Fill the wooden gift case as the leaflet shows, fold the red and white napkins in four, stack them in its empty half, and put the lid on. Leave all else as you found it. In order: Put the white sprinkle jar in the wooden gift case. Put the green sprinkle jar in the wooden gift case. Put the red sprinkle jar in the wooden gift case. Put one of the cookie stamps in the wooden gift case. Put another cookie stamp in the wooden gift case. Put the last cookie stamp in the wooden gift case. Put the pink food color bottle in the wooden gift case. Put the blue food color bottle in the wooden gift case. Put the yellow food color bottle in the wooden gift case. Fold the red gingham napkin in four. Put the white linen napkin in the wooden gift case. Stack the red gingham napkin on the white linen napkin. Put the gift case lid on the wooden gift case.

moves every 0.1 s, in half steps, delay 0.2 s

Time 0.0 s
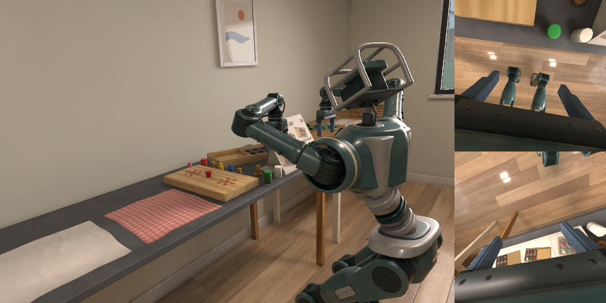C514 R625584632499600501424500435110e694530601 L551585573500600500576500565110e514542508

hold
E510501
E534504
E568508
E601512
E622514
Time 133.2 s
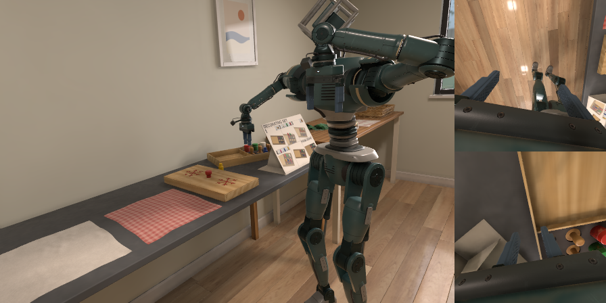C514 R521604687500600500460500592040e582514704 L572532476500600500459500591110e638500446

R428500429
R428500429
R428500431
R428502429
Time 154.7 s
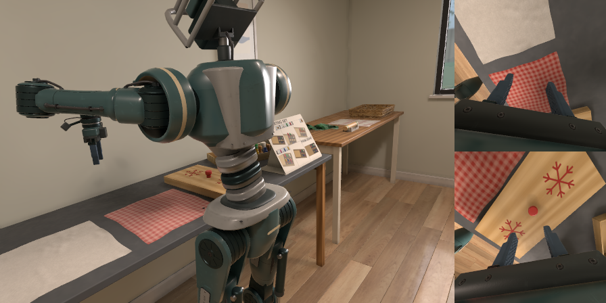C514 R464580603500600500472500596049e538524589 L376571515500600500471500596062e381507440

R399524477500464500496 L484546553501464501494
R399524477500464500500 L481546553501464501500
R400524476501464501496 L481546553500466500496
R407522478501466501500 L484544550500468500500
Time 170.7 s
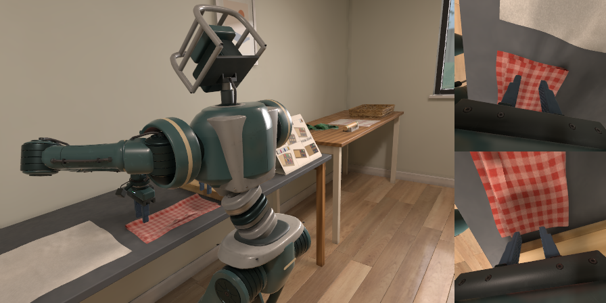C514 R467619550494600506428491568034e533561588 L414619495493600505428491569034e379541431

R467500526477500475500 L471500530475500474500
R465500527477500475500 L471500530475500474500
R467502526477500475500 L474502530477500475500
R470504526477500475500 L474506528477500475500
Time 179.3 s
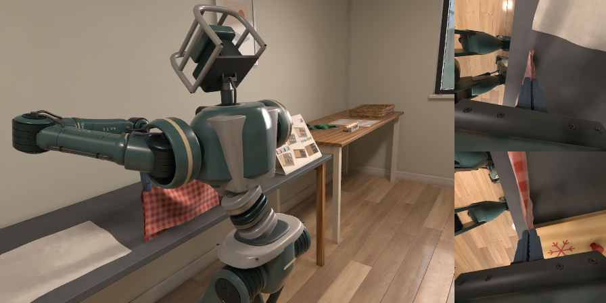C514 R477589539500600500427500569002e531546589 L426590485500600500427500569002e382525425

hold
hold
hold
hold
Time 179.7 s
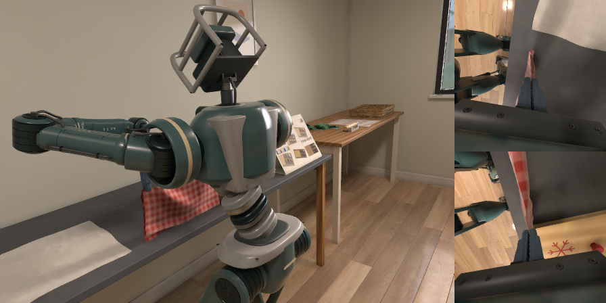C514 R477589539500600500427500569002e531546589 L426590485500600500427500569002e382525425

R493506507499500499500 L494506505499500499500
R485514514497500497500 L484512512494500497500
R478522523496500496500 L475520518493500496500
R474524528493500496500 L472524523495500494500
R472526526490500493500 L472526523492500491500
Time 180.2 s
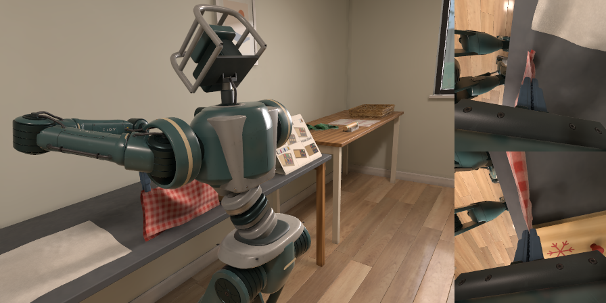C514 R475591540502600499427502568002e531548589 L424591487501600498427503569002e381527426

R472526526490500490500 L472526523489500488500
R472526526489500488500 L474526525489500488500
R474526525490500490500 L474526525490500490500
R474528525490500490500 L474528525490500490500
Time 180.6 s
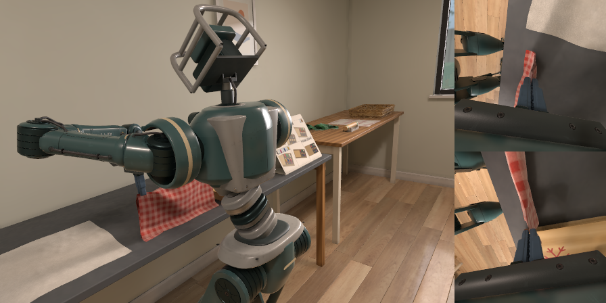C514 R469597546508599492428512568002e528551589 L418597492509599491428512568002e381531431

R475528526492500491500 L474530525490500490500
R474530525490500490500 L475530523490500490500
R475530523490500490500 L477530522490500490500
R475532523490500490500 L475532521490500490500
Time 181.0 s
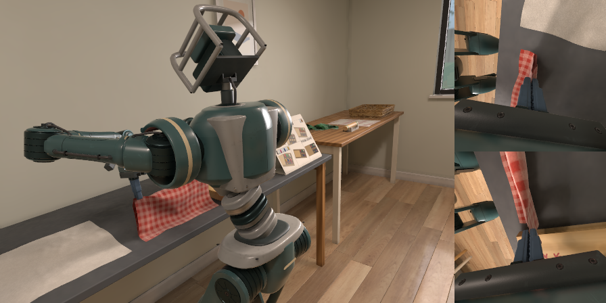C514 R464602552516598484429522567002e524554588 L413603497516597484429523567002e380535437

R477532522492500491500 L477532519490500490500
R478534521492500488500 L480532519490500490500
R478534521492500488500 L480534519490500490500
R478534521490500490500 L480536519490500490500
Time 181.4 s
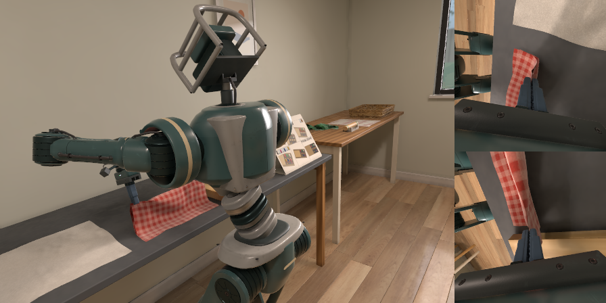C514 R459609556523595477431532565002e518558586 L408610502524594477432533565002e381540443

R480536519490500490500 L480536519490500490500
R482538519492500491500 L481536518492500491500
R481538518493500493500 L483538516492500491500
R483538516493500493500 L484540515493500493500
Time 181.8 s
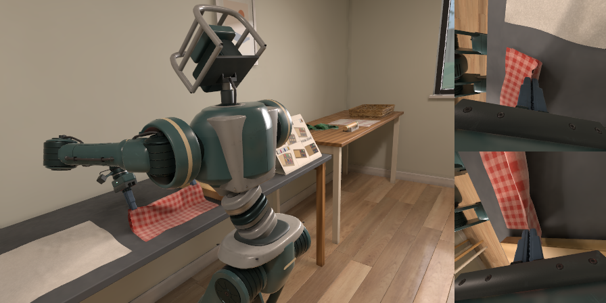C514 R454617561531590471434543562002e511562583 L404617506531590470434543562002e383546451

R483540516495500494500 L485540514495500494500
R485540514495500494500 L487538512495500494500
R488536511496500496500 L488536511495500494500
R490530510496500496500 L491530508496500496500
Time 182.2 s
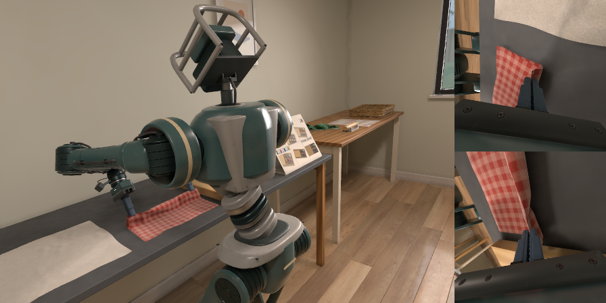C514 R450625564535587466437549560002e504566580 L400625509536587466437549560002e385553458

R493520507 L494522505
R497510503 L497512503499500499500
hold
R500502500
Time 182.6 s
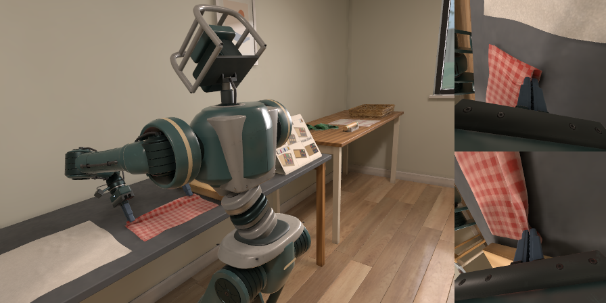C514 R449630566538585464438552558002e501568577 L399631511538585464438553559002e388557461

R500502500
hold
R500502500499500499510 L499500499500500500510
R501500499499500499508 L500498497500500500508
R504496496500500500511 L503496497500500500511
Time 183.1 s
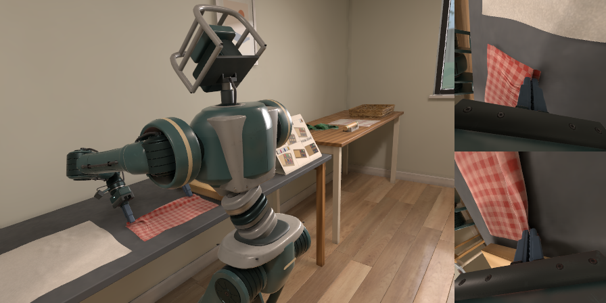C514 R449631566538585464438552558002e500568577 L399631511538585463439553558002e388557461

R506494495 L506494497
R506494495500500500516 L507494496500500500514
R504494496 L506496495e496490496
R504496496 L504496496
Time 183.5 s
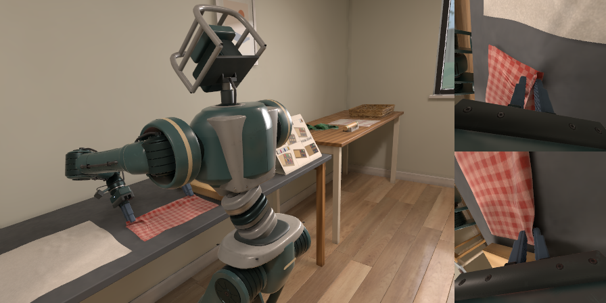C514 R449630565538585463438553558021e502568578 L399630510538585463439553559021e387556460

R503498497 L503498497
hold
hold
hold
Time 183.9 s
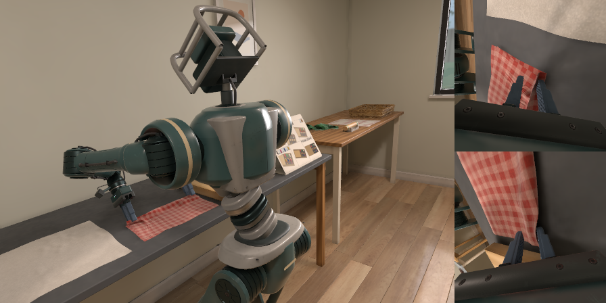C514 R450629564538585463438553558026e502568578 L400630509538585463439553558026e387555460

R493496507 L491496508
R484490515 L481490518
R475484521501500499500 L472484526500498500500
R472478523503500500500 L468478530501498501500
R472470523507500507500 L469470529507500507500
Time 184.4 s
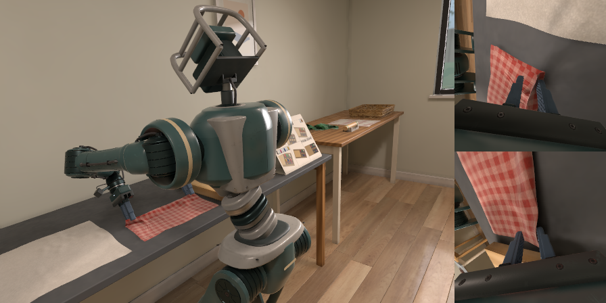C514 R448628566538585463438553558026e499566577 L398629512538585463439553558026e388555463

R478464521512500513500 L477464522512500513500
R485458514515500516500 L484458515515500516500
R490458510515500516500 L490458510515500516500
R493464507512500513500 L493464507512500513500
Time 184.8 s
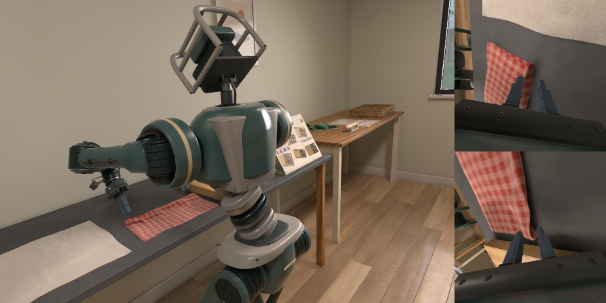C514 R443621571533589469436546561026e499562578 L392622517533589469435546561026e387550463

R496474504510500510500 L496474504510500510500
R496486501 L497486503
hold
L500500500500500500500
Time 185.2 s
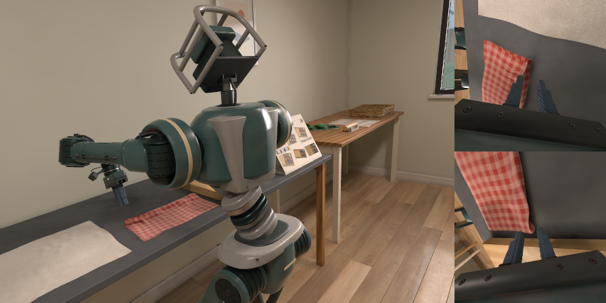C514 R441614572525594477432534565026e503558581 L390615518525594476432534564026e385545458

hold
L500500500
R503500500501500501500 L501502499
R506504497504500504500 L509504489504500504500
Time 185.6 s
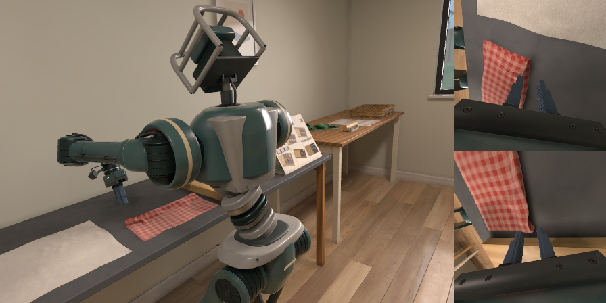C514 R441614572525594477432534565026e502558581 L390615518525594477432534564026e385545458

R512510492507500507500 L518508478510500510500
R517514486510500510500 L526510467514500515500
R523516484512500513500 L535512459515500516500
R523518484514500515500e545498515 L538512456515500519500e486478442
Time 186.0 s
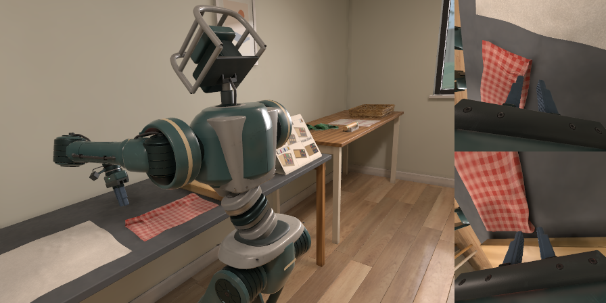C514 R443616571521596480431529566026e507559583 L393616515520596481430528566026e383543451

R523518484514500515500 L539514457516500517500
R525518482512500513500 L539518457514500515500
R525520479511500512500 L539524457511500512500
R525524479511500512500 L539526460508500509500
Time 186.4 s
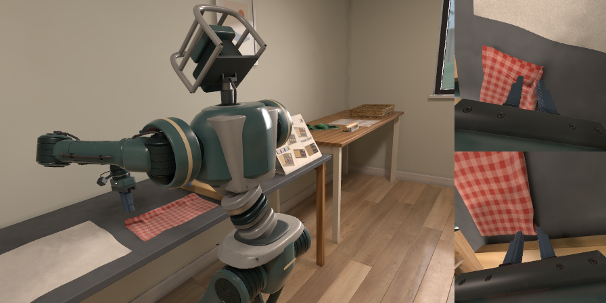C514 R448619567511599490428515568026e516559586 L401619506508599492428511568026e380540440

R523526481510500513500 L538530461507500507500
R520530484507500510500 L532534467505500506500
R516534488507500507500 L525538474504502504500
R510534493 L513536488
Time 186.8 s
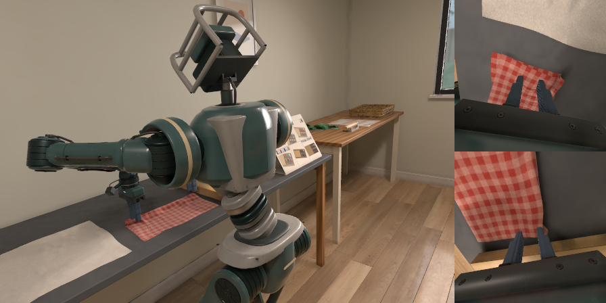C514 R453624563502600498428503569026e523561587 L409625498501600499427502568026e379542434

R504530499 L504530496500500500500
R500518500 L500518500
R500506500
hold
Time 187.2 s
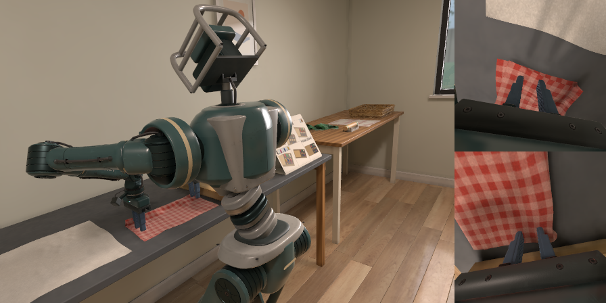C514 R455631562500600500428500569026e524564586 L411632495500600500428500569026e379545434

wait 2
R500502500 L500502500
R500504500 L500504500
R500506500 L500506500
R500506500 L500506500
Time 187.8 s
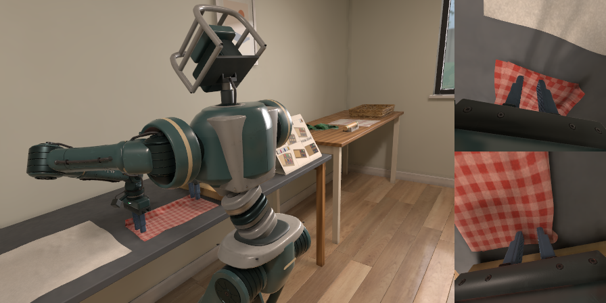C514 R455632562500600500428500569026e524564586 L411632495500600500428500569026e379546435

R500506500 L500506500
R500506500 L500506500e500494506
Le500494503
hold
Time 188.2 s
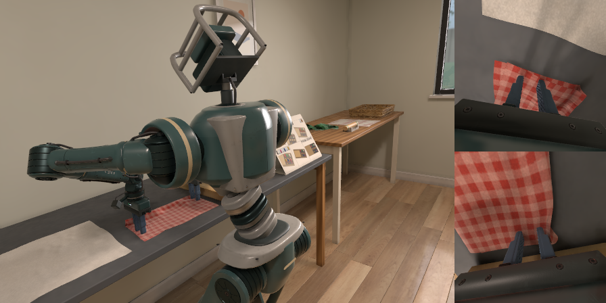C514 R455633562500600500428500569026e524565586 L411634495500600500427500569026e380546435

hold
hold
R500502500 L500502500
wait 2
R497502503 L503502497
R496502504 L506502495
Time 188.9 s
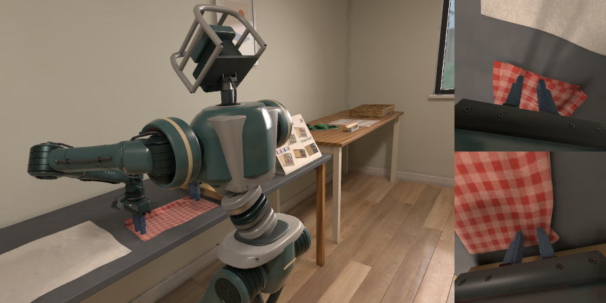C514 R455633562500600500428500569026e524565586 L411634495500600500428500569026e380546435

R494502505 L507502493
R494502505 L506502495
R494502505 L506502495
R494502505 L506502495
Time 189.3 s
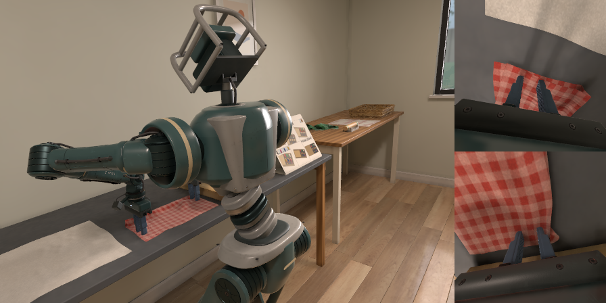C514 R454633563500600500428500569026e524565586 L413634494500600500428500569026e380546435

R494502505 L507502493
R494502505 L507502493
R496502504 L507502493
R494502505 L506502495
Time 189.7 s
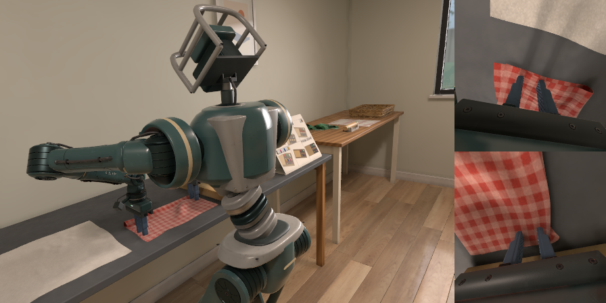C514 R453633564500600500428500569026e523565586 L414634493500600500428500569026e379546434

R494502505 L506502495
R494502505 L506502495
L504502496
hold
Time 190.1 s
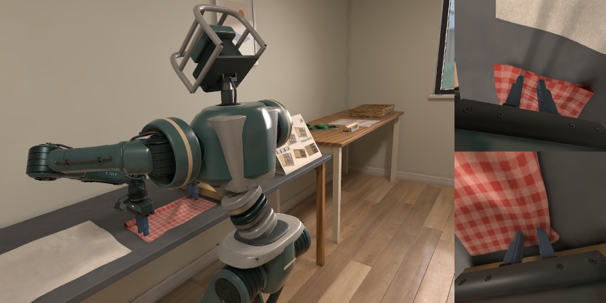C514 R452633565500600500428500569026e522565586 L415634492500600500428500569026e379546434

hold
R500478497 L497476503
R503454494 L496454507500498500500
R507452487500510503500 L492452515500488500500
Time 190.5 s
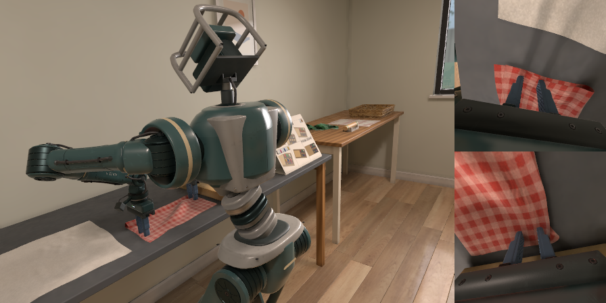C514 R452632565500600500428500569026e522564586 L415632491500600499428500569026e379545434

R510468482500522506503 L491468520499476499503
R512482481498530507500 L488480522497468500500
R510488482498534507500 L488488522497464500500
R510492482497534506500 L489490524497464500500
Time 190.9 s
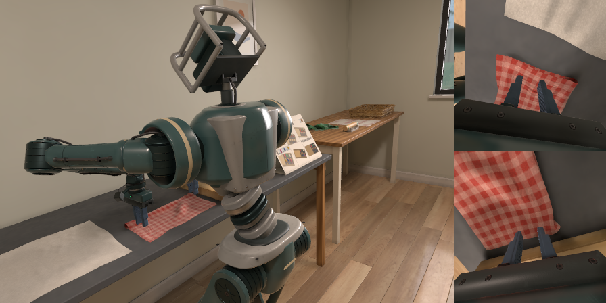C514 R454624561497600500437498578029e526562587 L413625495500600499418501557029e379542434

R510492482498534504500 L488492525497464500500e504492524
R511492479500534506500 L487492526499466501500
R512492478498534507504 L487492526499466501503
R512492481498534507500 L488492525497464500500
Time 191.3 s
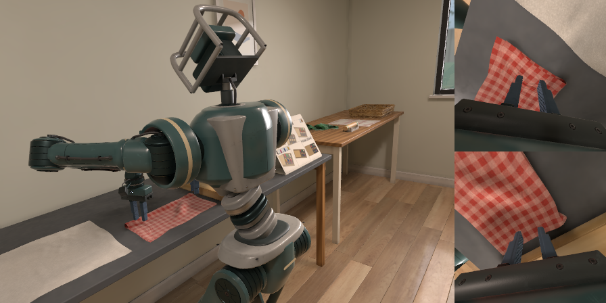C514 R456622557493600501459496591029e529562587 L411623500501600497406502534029e380541438

R513494479498534507503e511498500 L488494525497464500500
R513494479500532506500 L488494525497464500500
R513492479500534506500 L487494526497464500503
R512492481498534507500 L487492526497466500500
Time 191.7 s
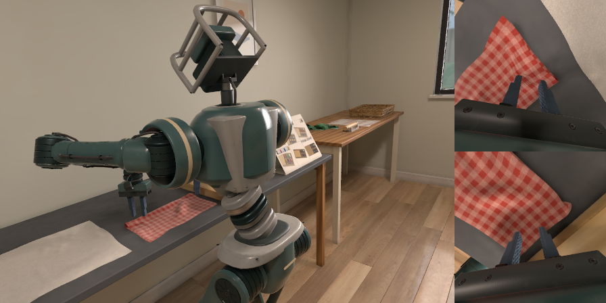C514 R459621553488599503482495598033e531562587 L408621506502600495400502508032e381541442

R512494481498532507503 L488492525497466500500
R512494481498532507500 L488492525497466500500
R513492479497534506500 L489494527497466500500
R513492479498534504500 L489492527497464500500
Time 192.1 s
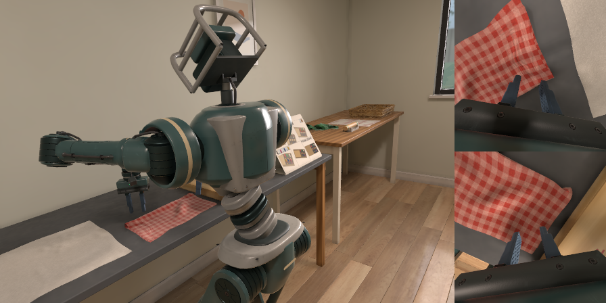C514 R461619549483598505507496600036e533564587 L406620511503600493402502483035e382541447

R512492481500534506503 L489492527499464501504
R511494479498534507500 L488494525497464503500
R508496479498534507500 L491494525496466501500
R503496480500532506500 L496494525497466500500
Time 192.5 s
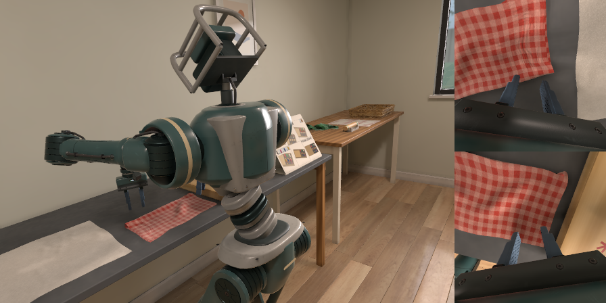C514 R464618545481598509532498595039e533566586 L403618517505600492410501457039e383541451

R498496477500532506500 L503496527499466499500
R481498457500528506500e442518488 L520500539497472500500
R462502434503526506504e403526476 L541502555497480500504e527500560
R444504426505524506500 L556506562497484497500
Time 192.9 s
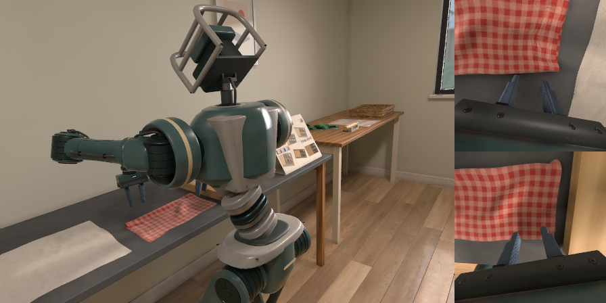C514 R463617538479597513553500585039e527570585 L404617523507599492422500437039e385542457

R436508423504522504504 L563510558497486497503
R436516429503518506500e391512449 L565518551499488499500
R445524442503514506500e415498457 L557524543499490499500
R461532465501508504500e451504469 L540534528
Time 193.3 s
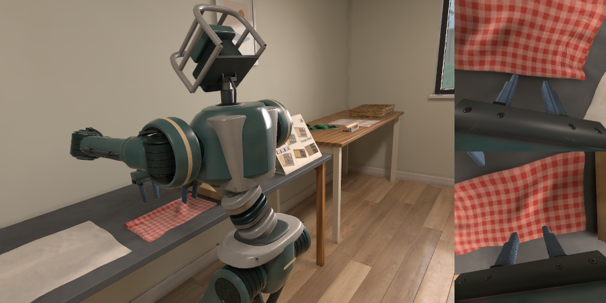C514 R450619523478596520566499575044e502575575 L417619536509599490429500429044e392544471

R479536484e484512483 L524538513
R492524497 L511526503
R497508500500500500500 L503508500
hold
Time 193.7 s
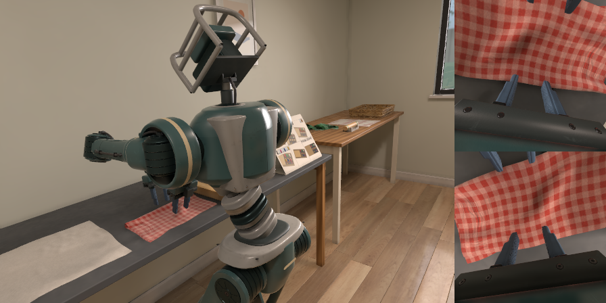C514 R445625518477595521568500573044e496576571 L423626539510599490431500428044e396548476

hold
R501504501 L500506500
R501510501 L501512501
R501514501 L501516501
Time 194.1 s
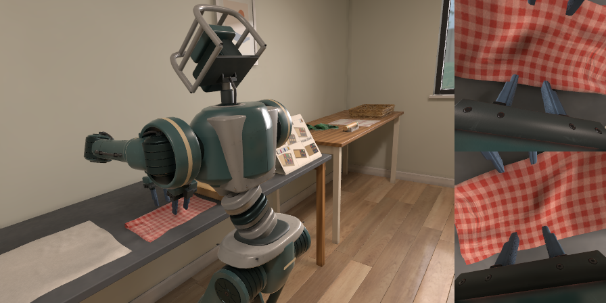C514 R445625518477595522569500573044e496576570 L423626539510599490431500428044e396548476

R501518501 L500518503
R501520501 L500520503501498501500
R501520501 L503520503
R500518500 L501518501
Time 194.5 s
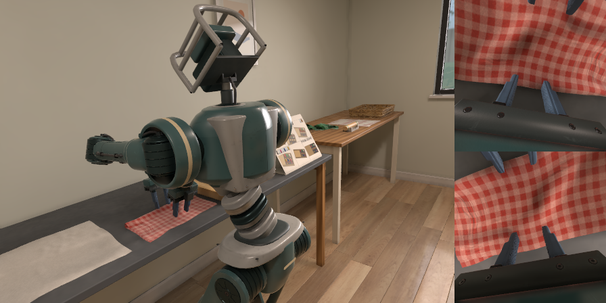C514 R445629519477595522569500573044e497578570 L423631540510599491432500427044e397550477

R500516500 L500518500
R499512499 L500514500
R500510500 L500510500
L500506500
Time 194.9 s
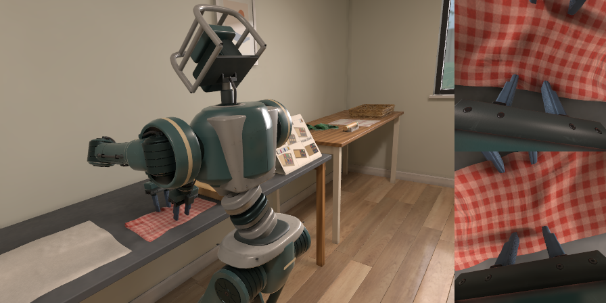C514 R445632519477595522569500573044e497579570 L424634540510599491432500427044e397552478

hold
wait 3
R500502500499500499495 L500504500500500500495
hold
hold
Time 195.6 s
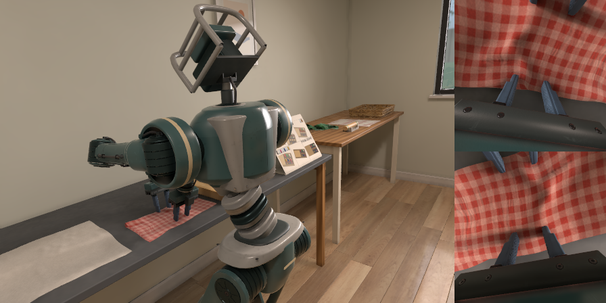C514 R445633519477595522569500573044e498579570 L424634540510599491432500427043e397552478

hold
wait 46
R500502500500500500495 L499504499499500499495
hold
hold
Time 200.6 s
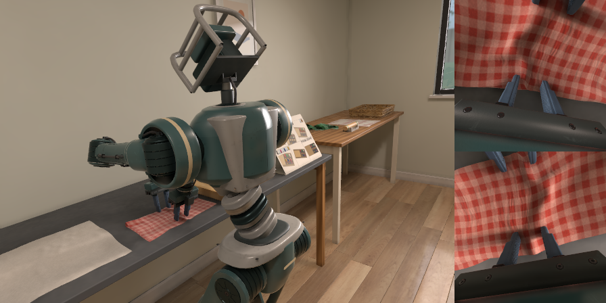C514 R445633519478595521569500573037e498579570 L424634540510599491432500427037e397552478

L500504500500500500497
hold
hold
hold
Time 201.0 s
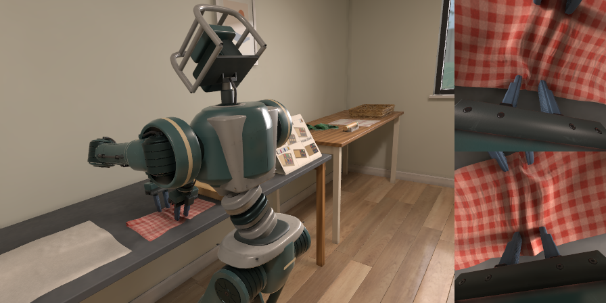C514 R445633519477595521569500573035e498579570 L424634540510599491432500427032e397552478

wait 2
L501504499500500500503
hold
L499504499
L499504499499500499497
hold
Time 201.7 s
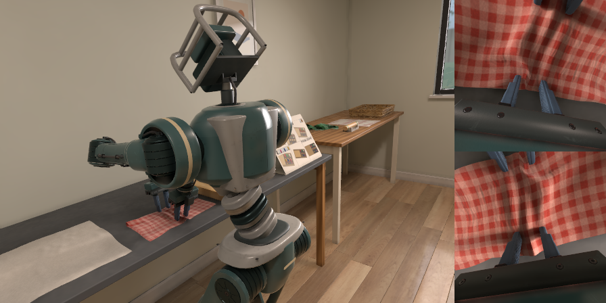C514 R445633519478595521569500573035e498579570 L424634540510599491432500427035e397552478

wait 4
L500504500500502500503
hold
L500504500500500500500
L499504499500500500497
